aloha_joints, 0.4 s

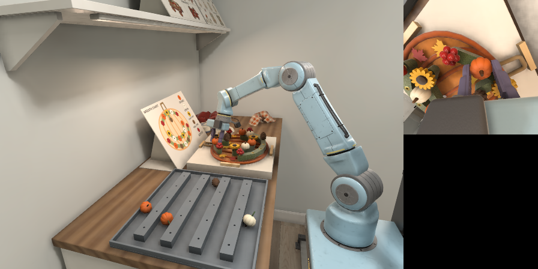R joints 36 31 9 86 -6 75 -120, 561 -225 949, 15 27 -95, 90 -43 2, 34. Torso joints 408. Base. Camera 291 802 1363, 30 -89 -34, -95 -31 -4
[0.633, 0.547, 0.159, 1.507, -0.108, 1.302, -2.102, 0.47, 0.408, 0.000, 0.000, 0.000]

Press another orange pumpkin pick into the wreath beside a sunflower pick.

[0.632, 0.546, 0.156, 1.503, -0.108, 1.305, -2.095, 0.68, 0.408, 0.000, 0.000, 0.000]
